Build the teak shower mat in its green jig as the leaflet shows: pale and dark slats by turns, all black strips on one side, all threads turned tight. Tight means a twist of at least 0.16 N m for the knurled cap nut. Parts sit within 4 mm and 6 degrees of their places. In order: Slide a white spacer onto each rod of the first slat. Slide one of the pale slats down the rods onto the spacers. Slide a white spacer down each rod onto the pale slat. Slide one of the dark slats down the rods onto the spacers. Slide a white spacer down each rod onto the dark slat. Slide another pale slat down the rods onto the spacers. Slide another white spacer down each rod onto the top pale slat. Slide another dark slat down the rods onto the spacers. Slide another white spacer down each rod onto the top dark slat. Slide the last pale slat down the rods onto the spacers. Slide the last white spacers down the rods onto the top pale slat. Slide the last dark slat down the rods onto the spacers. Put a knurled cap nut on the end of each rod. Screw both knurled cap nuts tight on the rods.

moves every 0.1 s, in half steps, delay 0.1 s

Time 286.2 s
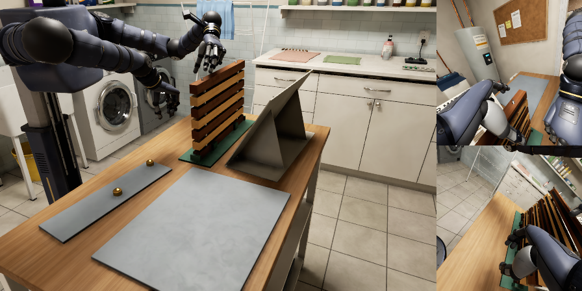C527 R455598509500600501556499583038t515520624i523573626m506574625r490540566l478539559e413529417 L489560509467585460459525587096t515512623i524396625m506394625r490460566l478461559e456561609

Re487574490
Re486572493
Re487576499
Re486574503
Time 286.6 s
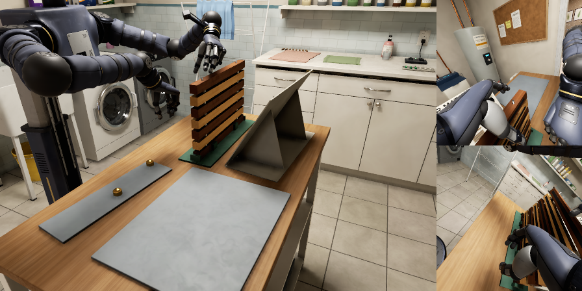C527 R455598509500600501556499583038t515520624i523573626m506574625r490540566l478539559e410546415 L489560509467585460459525587096t515512623i524396625m506394625r490460566l478461559e456561609

Re486572508
Re485572511
Re488570518
Re485574521
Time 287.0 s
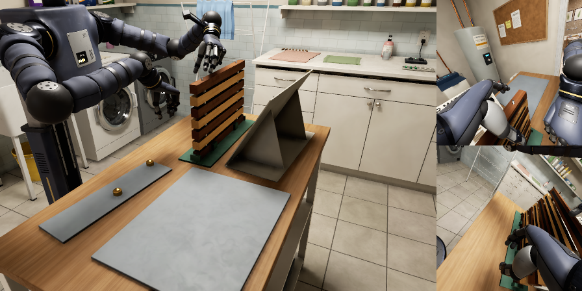C527 R455599509500600501556499583038t515520624i523573626m506574625r490540566l478539559e406562418 L489560509467585460459525587096t515512623i524396625m506394625r490460566l478461559e456561609

Re486576529
Re487574536
Re486572540
Re485572547
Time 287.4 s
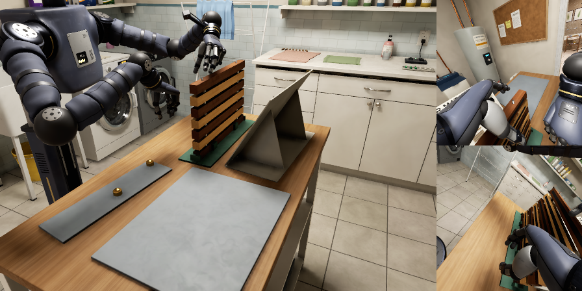C527 R455599509500600501556499583038t515520624i523573626m506574625r490540566l478539559e403578425 L489560509467585460459525587096t515512623i524396625m506394625r490460566l478461559e456561609

Re484572556
Re485570563
Re485566569
Re487560574
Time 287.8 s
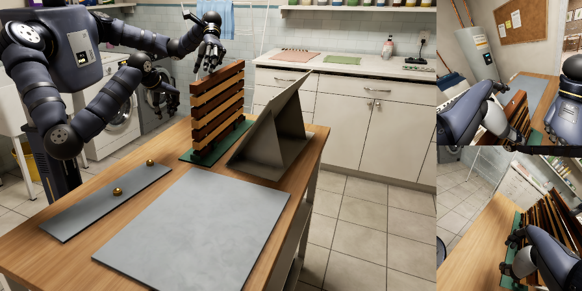C527 R455599509500600501556499583038t515520624i523573626m506574625r490540566l478539559e399594438 L488560509467585460459525587096t515512623i524396625m506394625r490460566l478461559e456561609

Re492538555
hold
hold
hold
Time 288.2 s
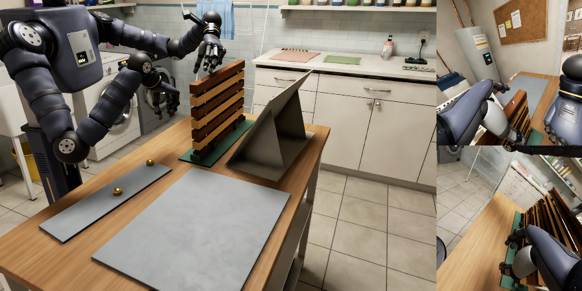C527 R455599509500600501556499583038t515520624i523573626m506574625r490540566l478539559e398599445 L489560509467585460459525587096t515512623i524396625m506394625r490460566l478461559e456561609

hold
hold
hold
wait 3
R496502491 L489494511502500499500t500492501i500503500m500504500
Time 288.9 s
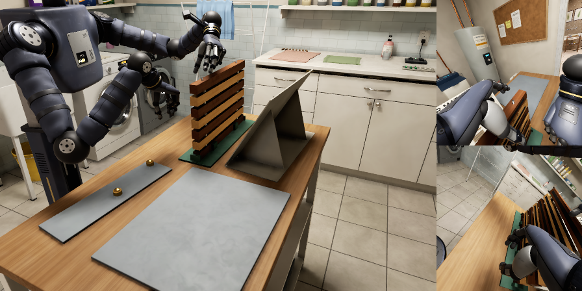C527 R455599509500600501556499583038t515520624i523573626m506574625r490540566l478539559e398599445 L489560509467585460459525587096t515512623i524396625m506394625r490460566l478461559e456561609

R492504481500498500500 L475488523505500496500t500483501i500512500m500512500
R484508466500494500500 L451480539508502493500t500484501i500511500m500512500
R477512449500492500500 L431478552511502491500t500486500i500507499m500512500
R474516437500490500500 L420492552515498489500t500486500i500509499m500512500
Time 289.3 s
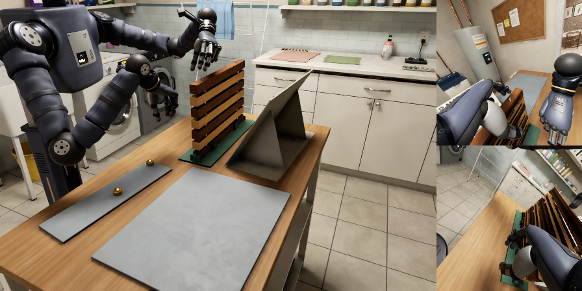C527 R452600503500600501553499585038t515520624i523573626m506574625r490540566l478539559e392598439 L481557516470588464460523589074t515496624i524408626m506405625r490460566l478461559e454559618

R471518430500488500500e443494456 L416512543517494489500t500486500i500512500m500512500
R470518428500488500500 L428546519518490491500t500494500i500512500m500512500
R470518428498488501500 L446574494516488491500t500497500i500511500m500512500
R471520425498488501500 L465590473514486492500t500498500i500505500m500505500
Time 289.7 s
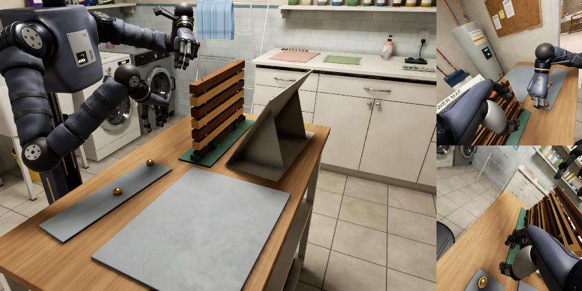C527 R446604488501600500546499589038t515520624i523573626m506574625r490540566l478539559e378596428 L465564523480594474456515589048t515483624i524421625m506420625r490460566l478461559e450560627

R472520427501488502500 L479594459511486495500i500504500m500504500
R472518427501490502500 L484592450509486496500t500497500i500502500
R472518427498490501500e445478471 L482590447508484494500t500497500i500503500m500503500
R470518428498488501500e447478476 L476586443510482494500t500499500i500501500m500501500
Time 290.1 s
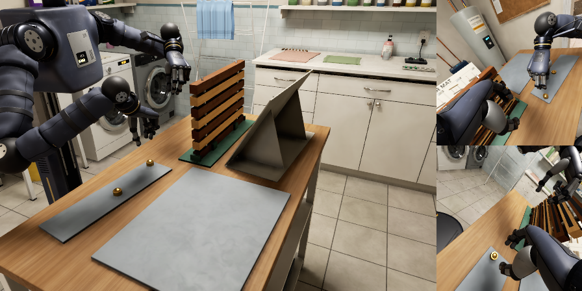C527 R439608471500600500538499593038t515520624i523573626m506574625r490540566l478539559e365591420 L460584514487597480447510584039t515481624i524426625m506426625r490460566l478461559e449569619

R469518429498488501500e450476477 L472582438512482493500t500495499i500503499m500503499
R470520428500488500500 L468576433512482493500t500500501i500499500m500499500
R472520427500488500500 L464570428512482493500t500501500i500499500m500499500
R473518429498490501500 L458564424515482494500
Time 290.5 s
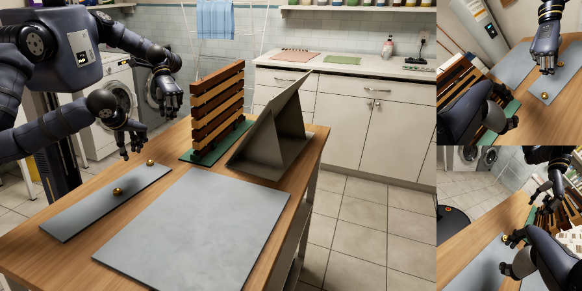C527 R433612455500600500529500596038t515520624i523573626m506574625r490540566l478539559e354585416 L454602501493599488436505577036t515478624i524428625m506427625r490460566l478461559e449579600

R473516435498490501500 L454556424515484494500t500501500
R478514446498492501500 L457544431513486495500e483518401
R483510459498494501500 L461534442510488494500e485508415
R489506472500494500500 L473522459507490495500
